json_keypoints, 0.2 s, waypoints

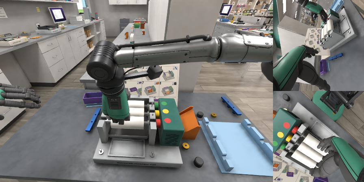R 454 57 1056, 82 -3 -57, -57 -2 -82, 67, tips 15 6 125, 21 87 126, 4 88 126, -13 88 122, -27 88 109. L 395 403 1064, 50 -4 -86, -32 92 -23, 96, tips 15 12 123, 21 -106 124, 4 -106 125, -13 -107 122, -28 -104 102. Base. Head 3 30. Camera 133 5 1339, 82 4 -58, 5 -100 0
{"right": {"points": [356.0, 60.4, 1124.6, 479.3, 58.3, 1091.6, 429.7, 56.4, 1020.6], "thumb": [14.8, 5.9, 124.5], "index": [20.8, 87.2, 125.6], "middle": [3.6, 87.8, 125.7], "ring": [-12.8, 88.3, 121.9], "little": [-27.0, 88.5, 109.4]}, "left": {"points": [334.8, 407.3, 1167.1, 376.4, 455.7, 1050.1, 414.0, 349.3, 1076.9], "thumb": [15.0, 12.0, 123.1], "index": [21.1, -105.7, 124.2], "middle": [4.0, -106.2, 125.3], "ring": [-12.5, -106.9, 121.6], "little": [-28.1, -104.4, 102.2]}, "base": [0.0, 0.0, 0.000], "head": [0.048, 0.517]}

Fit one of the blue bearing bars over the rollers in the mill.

{"right": {"points": [357.6, 59.7, 1124.5, 480.7, 57.6, 1091.2, 431.1, 55.8, 1020.3], "thumb": [14.9, 5.2, 124.4], "index": [21.0, 87.5, 125.8], "middle": [3.6, 87.7, 125.6], "ring": [-12.8, 89.1, 121.9], "little": [-27.2, 89.7, 109.4]}, "left": {"points": [336.5, 406.6, 1167.0, 377.9, 455.2, 1049.9, 415.5, 348.7, 1076.6], "index": [21.1, -105.6, 124.2]}, "base": [65.6, 2.0, -0.003]}
